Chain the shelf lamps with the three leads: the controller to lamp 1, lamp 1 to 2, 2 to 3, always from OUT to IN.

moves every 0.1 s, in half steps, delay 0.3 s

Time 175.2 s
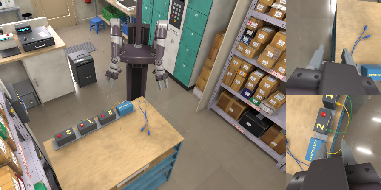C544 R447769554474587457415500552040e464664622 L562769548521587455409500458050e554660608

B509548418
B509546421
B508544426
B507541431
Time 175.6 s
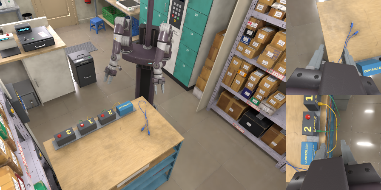C544 R440769568465587465430500571040e473664629 L551769533510587451402500481050e557660593

B506537437
B506532445
B504527453
B503522462
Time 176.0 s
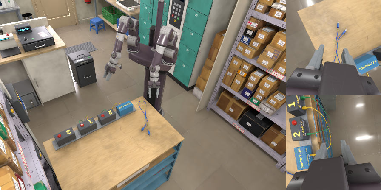C544 R437769580458587473447500585040e482664633 L538769523499587450400500502050e557660581

B502517472
B502511482
B501505492
hold
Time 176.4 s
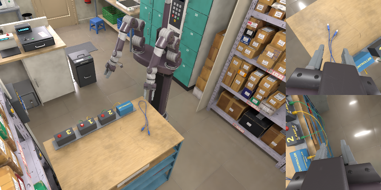C544 R436769588455587479458500591040e487664635 L529769518492587451401500515050e555660574

hold
hold
hold
hold
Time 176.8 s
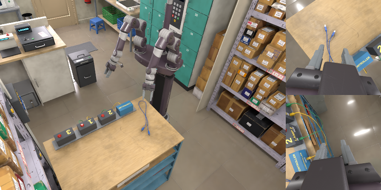C544 R436769589454587480460500592040e488664635 L527769518491587451402500518050e555660573

L504526481509498511500
L506554461518496521500
L510576449527492523500
L512582445530492521500
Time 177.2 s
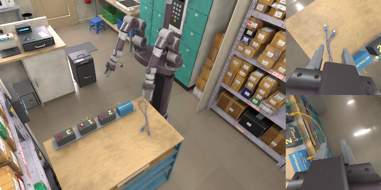C544 R436769590454587480460500592040e488664635 L527769517491587451402499518050e555661571

L513582442530490517500
L515578441528488511500
L516576447522486500500
L517572452512484490500
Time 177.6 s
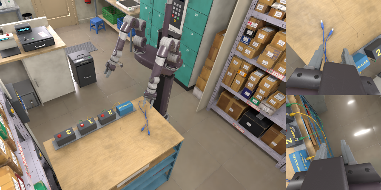C544 R436769589454587480460500592040e488664635 L529785506479592468402482510050e557674553

L516570459504482483500
L516572466497482481500
L513574475492482479500
L510572486489484479500
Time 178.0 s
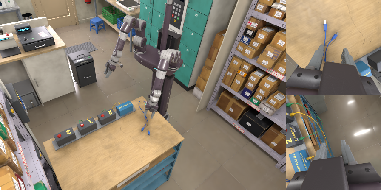C544 R437769589454587480460500592040e488664635 L533804494486597479401485496050e556690541

L506558494488488484500
L502540496486490490500
L502522499
hold
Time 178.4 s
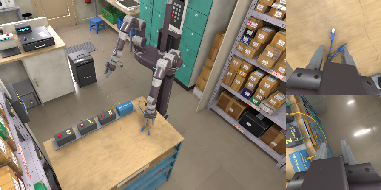C544 R436769589454587480460500592040e488664635 L535817490501597474401497486050e550704539

hold
hold
hold
hold
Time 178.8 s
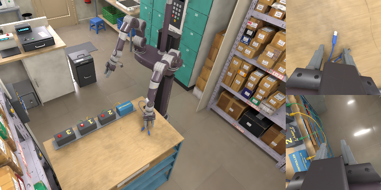C544 R436769589454587480460500592040e488664635 L535821490505595470402499483050e549707539

L500498504
hold
L500498504
hold
hold
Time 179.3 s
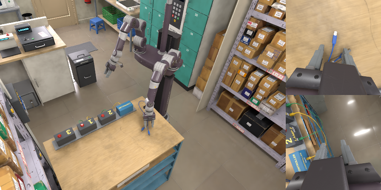C544 R436769589454587480460500592040e488664635 L535821490505595469401499483050e548707539

L505508482500498500474
L509516461499496498500
L509522451499496498500
L509522451500496500500
L510522456
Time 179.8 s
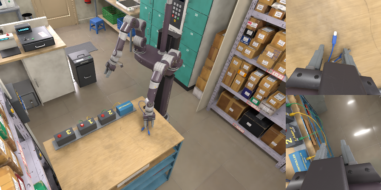C544 R436769590454587480460500592040e488664635 L535822487505595469402500482029e549710537

L509522459500498500500
L506522472
L504522488497498499500
L502520499
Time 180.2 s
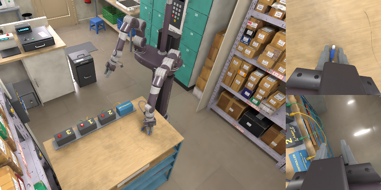C544 R436769589454587480460500592040e488664635 L537828477507595470402500479024e552721535

L499518503
L498508501
hold
hold
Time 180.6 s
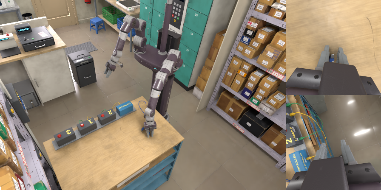C544 R436769589454587480460500592040e488664635 L538833474507595470402501478024e553727535

L501498502500500500476
hold
hold
hold
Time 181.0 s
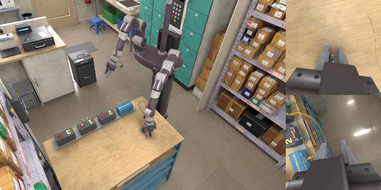C544 R436769589454587480460500592040e488664635 L538833474507595470402501478007e553728535

R518500491501494497500 L502488503
R544504469501486494500 L501470502
R574508448505476492500 L502452503
R593510434504470491500 L502444506
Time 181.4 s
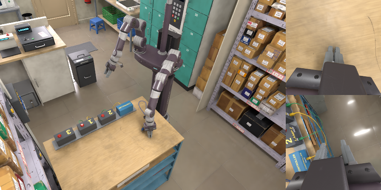C544 R438769589455587480459500591040e488664635 L538833474507595470402501478007e553727535

R604512425502466489500 L503444512496500509500
R607512422501464487500 L503450519488502522500
R599512428500466488500 L503458524484504531500
R581510444499474491500 L497472525489504531500
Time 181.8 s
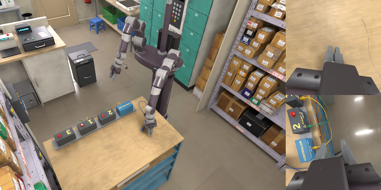C544 R455772575465590474442501581040e493663627 L538823475505595468402498478007e553715535

R566506455499478491500 L496482527495504529500e533482515
R562506456497478492500 L497486528494504528500
R574508446497474492500 L498484530495504537500e546500523
R594510431496468490500e514504470 L498480530493506545500e554500511
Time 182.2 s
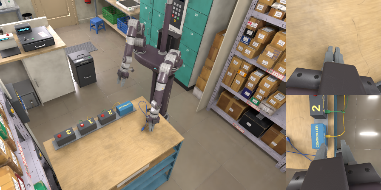C544 R473774561477592469427504568040e498664618 L538816478484591461405476482007e559705536

R605512423494464490500e515514476 L497478533494508551500e556502498
R609514421492464491500 L498478530496510553500
R609510421490464492500 L496474527498510553500
R609510421489462490500 L494474528498510553500
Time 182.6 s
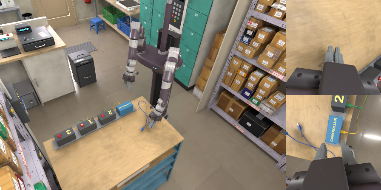C544 R494776545492592463413512548040e503668611 L537812485453577458418444489007e569704539

R609510421488462489500 L495474529497510552500
R607512422485464488500 L497474528497510552500
R598522426485466491500 L498474527499510550500
R581534430485468491500 L500476526498510549500
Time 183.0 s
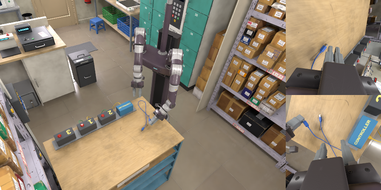C544 R513779530506590457405518526040e511676603 L536807489428557460439421494007e580709536

R554544444487474494500 L501482521499508539500
R531546459490482495500 L500486514498506527500
R513530480493490497500 L499492510498502515500
L500496507
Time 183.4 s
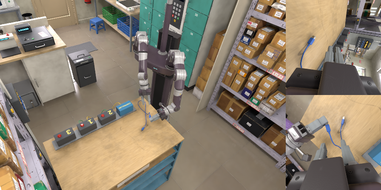C544 R530786516521586452403525502040e515690596 L537803494411531465468405498007e588719535

R499498503
hold
R501500502497500499490 L499498503
R504514491
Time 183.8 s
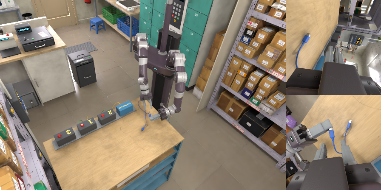C544 R532790513524584451403526497040e516696594 L536802495409524466475403499007e589722534

R510528479498498501500
R513534475
R514532477
R511526481
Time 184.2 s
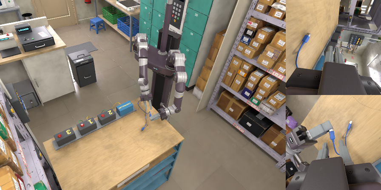C544 R533793510524584451403525497030e516700592 L536802495409524466474403499007e589722534

R508522486
R507518488
R505516490
R504510495
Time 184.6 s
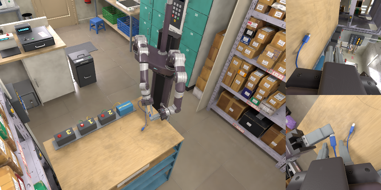C544 R536800506524584451403525496030e518709589 L536802495409524466474403499007e589722534

hold
R499498503
hold
hold
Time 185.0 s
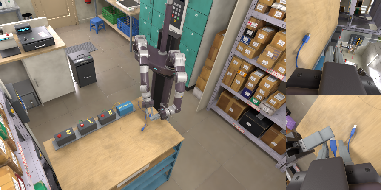C544 R537802504524584451403525496030e518713588 L536802495409524466474403499007e589722534

hold
hold
R497498507
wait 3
R500496504499498498470
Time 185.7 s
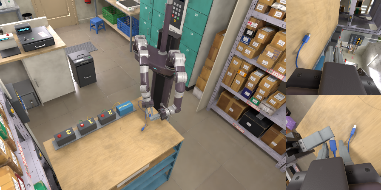C544 R536802504524584450403525496030e518713589 L536802495409524466474403499007e589722534

hold
R499496503500500500500
hold
R499498503
hold
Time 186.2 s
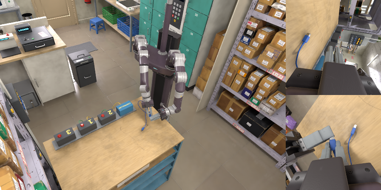C544 R536802504525583450403526496015e518713589 L536802495409524466474403499007e589722534

hold
L499498503500500500540
L499498503500500500540
L499498503500500500535
hold
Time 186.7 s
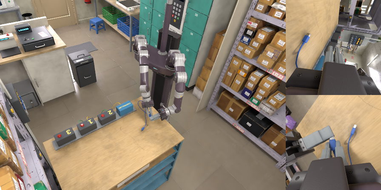C544 R536802504524584451403526496015e518713589 L536802494409524466474403499007e589722534

L512494507
L534486516
R493496512500502500500 L533488522497502492500
R482494523506504501500 L498500520495508477500
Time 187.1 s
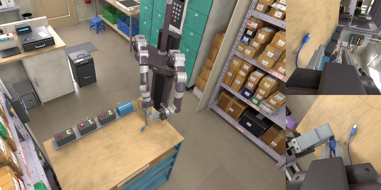C544 R536802504524583451403526496015e518713589 L536802495409524466474403499050e589722534

R465490534510508501500 L463512516491514463500
R449490547514512503500 L447516510488516451500
R443490553514514503500 L449520506485518443500
R443490555514514503500 L456520505484518441500
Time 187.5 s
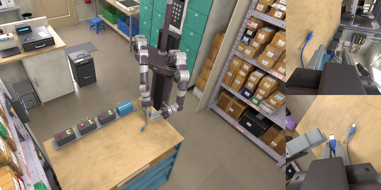C544 R533802507522585453403525500015e516709589 L538802498412536469461408504050e588715535

R444490557515514505500 L462520503485516443500
R444488557515514505500 L466522503487516442500
R441488556514514503500 L471528502487516442500
R440490555514516503500 L477534501486516440500
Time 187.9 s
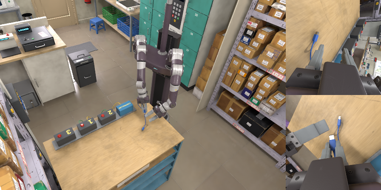C544 R521800518516590459403523512015e512700592 L528807498430566473429432520050e573704538

R442490554512516504500 L487538501488514441500
R447490550509514504500 L499542503491514442500
R458490541508510505500 L509538504494512449500
R473492529507508503500 L509526504498508463500
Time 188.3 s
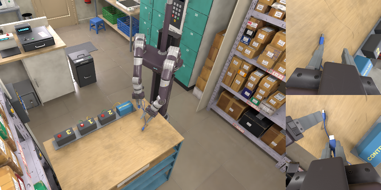C544 R510798527511593465405519523015e507692594 L523813498455585473413464533050e558701542

R481496519 L506516498499504477500
R485496514503504501500 L507512503499502484500
R492496510 L504506507498502489500
L502500506
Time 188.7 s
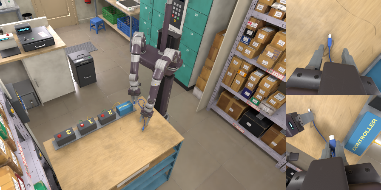C544 R503797534507595469406516530015e504688596 L524820498482594472409494540050e548703541

hold
hold
hold
hold
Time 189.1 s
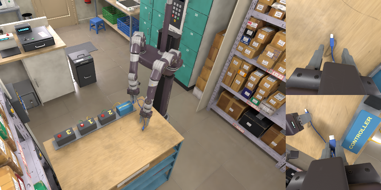C544 R501796536506595470407516532015e503688597 L524821498487595472409500541050e547704541

L498504489498494501474
L495510477497488499500
L494516473499486498500
L492518465502484499500
R499500503e499508503 L490524454503480501500
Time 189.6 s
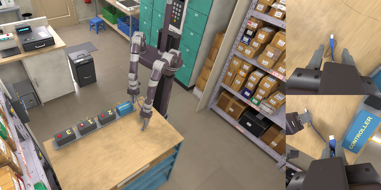C544 R501796536506595470406516532015e503688597 L524822496488595471408500539026e546706540

Re500512507 L490530459503482501500
L492526472499488503500
L496522486498494501500
L499524498
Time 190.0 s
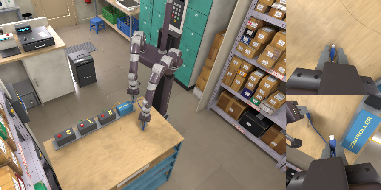C544 R501797536506595470406516532015e503688597 L522828487493595470403500525024e546716539

L499516503
hold
hold
L501498502
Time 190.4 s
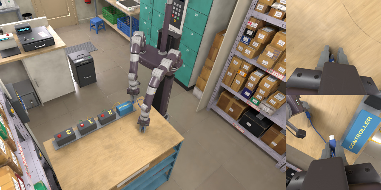C544 R501797536506595470406516532015e503688597 L522833485493595470403500523024e546722538

hold
hold
L500498507
L501498509
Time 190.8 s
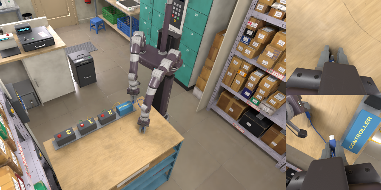C544 R501797536506595470406516532015e503688597 L522833484493595470403500523024e546722538

hold
hold
hold
hold
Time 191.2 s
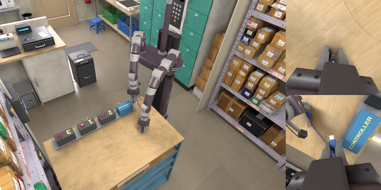C544 R501797535506595470406516532015e503688597 L522833485493595470403500523024e546722538

L499496503
hold
hold
hold
L500496504500498500476
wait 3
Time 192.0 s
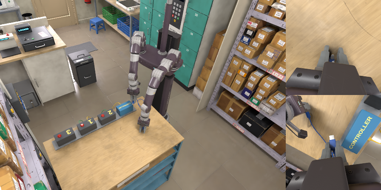C544 R501797535506595470406516532015e503688597 L522833485493595470402500522007e546722538

R489488512501504502500 L499484503
R471470528504510502500 L499460503
R451452546504518502500 L500436507
R433440559505522504500 L501420513497500499500
R426434566504526507500 L502408522496500500500
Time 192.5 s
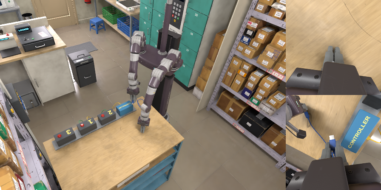C544 R499794538504596471407515535015e502685599 L522830485493595470402500522007e546718538

R424432567504528507500 L505394535494498502500
R426432566503528508500 L508386547493498500500
R423432566501528509500 L510384553493498500500
R423432566502528511500 L508386554493498500500
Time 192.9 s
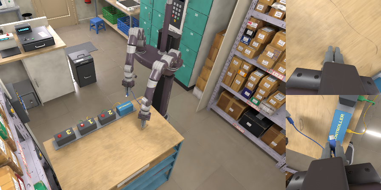C544 R484781550496596473415511551015e497672609 L522811489492594466402499522007e546699542

R423432566500528512500 L511386555493498500500
R423430566499530513500 L510386553493498500500
R423430566497530514500 L512386552493498500500
R422430564495530515500 L512386552494498502500
